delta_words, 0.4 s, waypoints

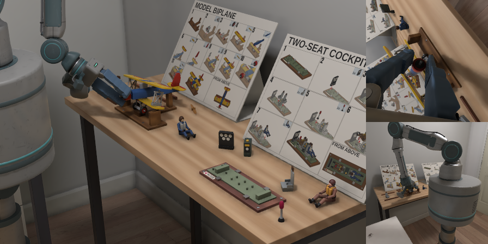R -212 658 1732, 77 63 -10, -50 70 51, 30. Base. Camera 726, -2 39 92, 100 4 0

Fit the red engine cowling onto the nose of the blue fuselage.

R right 3 down 1 away 2 tipaway 0 close 6 B500500500
